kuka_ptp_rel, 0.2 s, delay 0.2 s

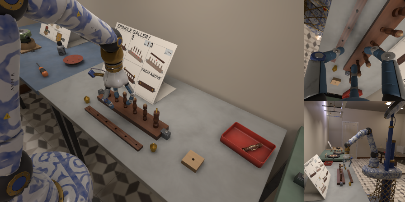R joints -22 17 -2 111 0 50 14, 454 142 127, 4 0 -100, 99 9 4, 57, tips 0 -37 147, 32 18 147, -32 18 146. Torso joints 479. Base. Camera 128 -358 616, 55 54 -64, 72 -70 3

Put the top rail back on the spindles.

PTP_REL {A1 -0.40, A2 3.07, A3 0.27, A4 2.24, A5 0.01, A6 -4.76, A7 0.69}
GRIP(57.6)
